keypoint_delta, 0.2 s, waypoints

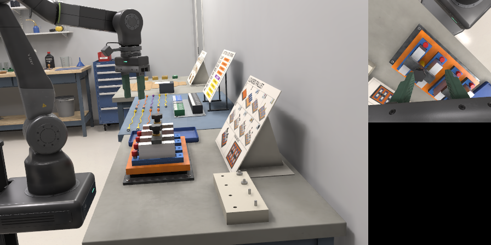R -168 190 1233, 0 100 -1, -76 0 65, 54. Base. Camera 454, -1 23 97, 100 6 0

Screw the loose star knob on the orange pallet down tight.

done
